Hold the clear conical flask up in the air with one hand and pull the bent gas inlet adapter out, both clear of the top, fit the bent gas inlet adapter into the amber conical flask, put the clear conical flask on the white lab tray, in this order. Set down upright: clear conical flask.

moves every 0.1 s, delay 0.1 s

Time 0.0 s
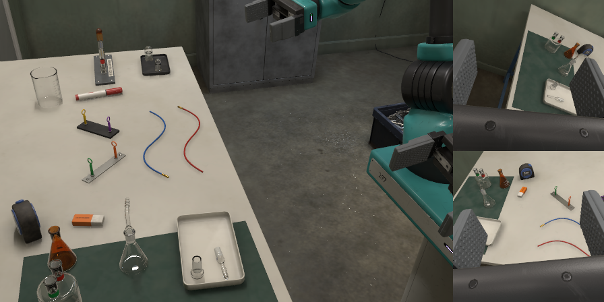C535 R518590490411516458457496590094 L558592360406512469467480592094

hold
L495500500
L487500500500499500500
L476501502499498500500
L467502504499498500500
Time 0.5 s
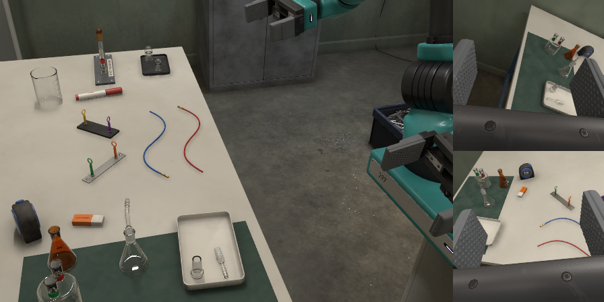C535 R518590490411516458457496590094 L554592360406512468466480592094

L458504506499498501500
L452506508499497501500
L451509511499496500500
L451511514499496500500
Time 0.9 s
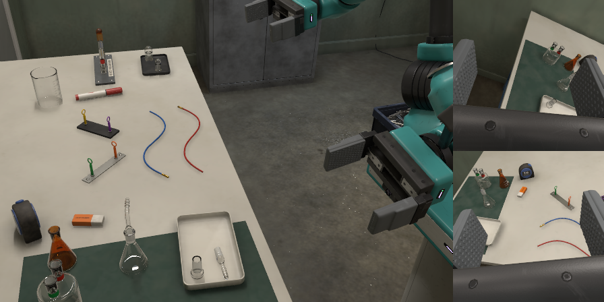C535 R518590490411516458457496590094 L535594363407511464463482591094

L453514515498496500500
L453517517498497499500
L456519518498497499500
L458521520498496499500
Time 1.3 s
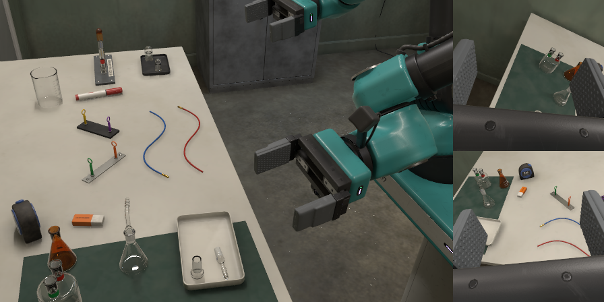C535 R518590490411516458457496590094 L514601370410511459457484589094

L459524523498496499500
L461525523498496499500
L464527524498496499500
L466530526498496499500
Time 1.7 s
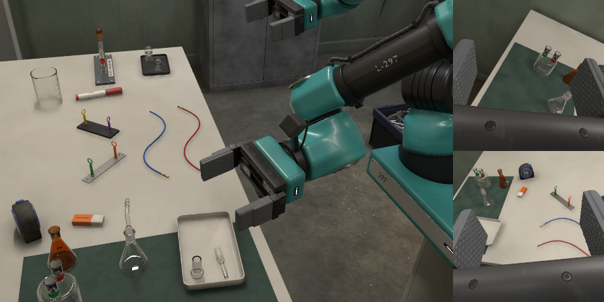C535 R518590490411516458457496590094 L496611380413511453451488587094

L468531526498497499500
L470533527497497498500
L473534527497496498500
L475536528498496498500
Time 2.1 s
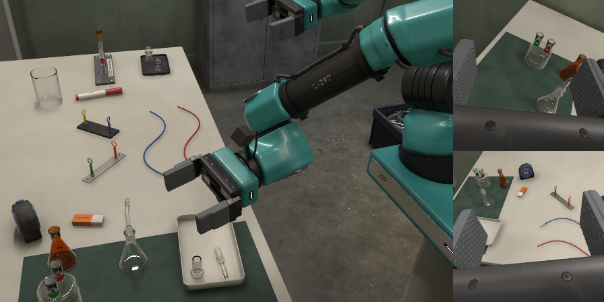C535 R518590490411516458457496590094 L483625391416511447446492584094

L477538528498497498500
L480539527497497498500
L483537525497497498500
L485535522498497498500
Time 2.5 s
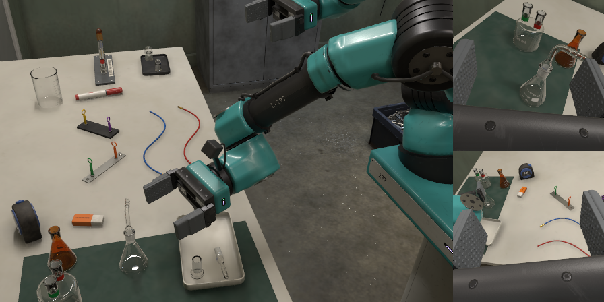C535 R518590490411516458457496590094 L473642403419512442442497581094

L488528514499498498500
L491519507499499499500
L494511502
hold
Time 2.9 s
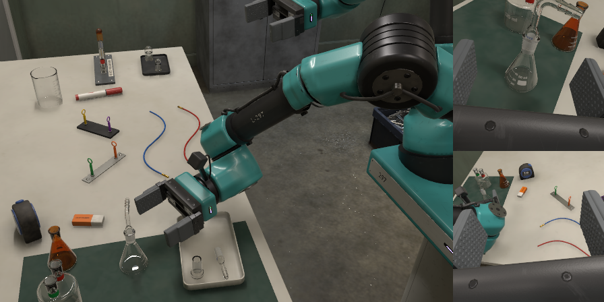C535 R518590490411516458457496590094 L468653409421512440439500579094

hold
L499500499500500500460
L494501496500500500460
L489502491500500500460
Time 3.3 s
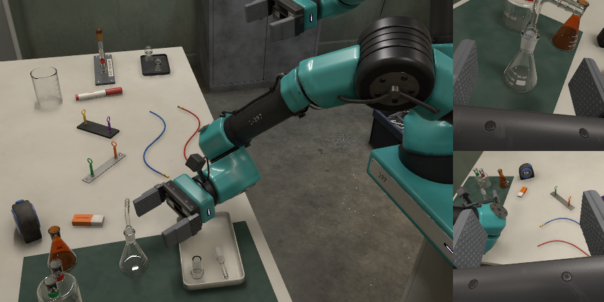C535 R518590490411516458457496590094 L467653408421512440439500579087

L483503487500500500460
L479503484500500500465
L481503486
L486503490
